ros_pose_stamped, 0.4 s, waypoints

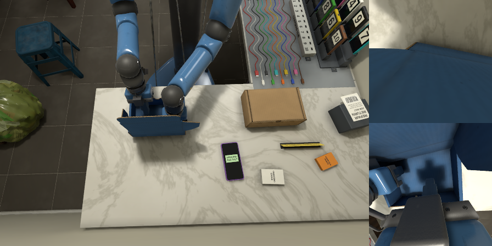R 478 -38 86, 29 17 -94, 24 -97 -10, 0. L 498 90 17, 16 5 -99, 26 -97 0, 0. Base. Camera 741 185 857, -30 -7 -95, -21 98 -1
right_pose: {position: {x: 0.4784, y: -0.0379, z: 0.0862}, orientation: {x: -0.979, y: -0.112, z: -0.156, w: 0.068}}
right_gripper: {position: 0.0000}
left_pose: {position: {x: 0.4977, y: 0.0895, z: 0.0168}, orientation: {x: -0.988, y: -0.131, z: -0.083, w: 0.013}}
left_gripper: {position: 0.0000}
base: {forward: 0.0000, left: 0.0000, turn_left: 0.000}

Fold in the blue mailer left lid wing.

right_pose: {position: {x: 0.5163, y: -0.0252, z: 0.0434}, orientation: {x: -0.987, y: -0.122, z: -0.100, w: 0.012}}
left_pose: {position: {x: 0.4778, y: 0.0829, z: 0.0637}, orientation: {x: -0.987, y: -0.132, z: -0.088, w: 0.010}}
left_gripper: {position: 0.0037}
base: {forward: 0.0002, left: -0.0002, turn_left: -0.001}
